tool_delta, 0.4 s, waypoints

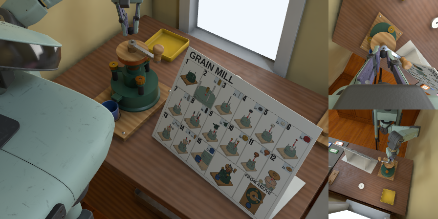R -100 718 996, 0 100 0, 100 0 -4, 16. Base. Camera 1004, 0 73 68, 100 1 0

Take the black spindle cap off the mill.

R500500489500500500494 B500500500
